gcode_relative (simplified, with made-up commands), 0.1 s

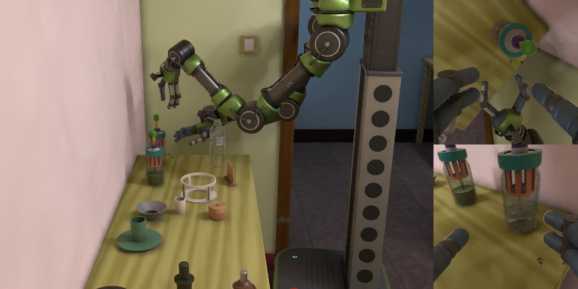R 629 -56 83, 60 77 -21, 79 -62 0, 75, tips 0 -46 145, 12 45 147, -12 46 146. L 673 39 273, 14 -16 -98, 65 -73 21, 52, tips 0 35 145, 12 -34 147, -12 -34 147. Camera 205 2053 823, 13 -93 -33, -99 -14 0

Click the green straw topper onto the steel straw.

M2
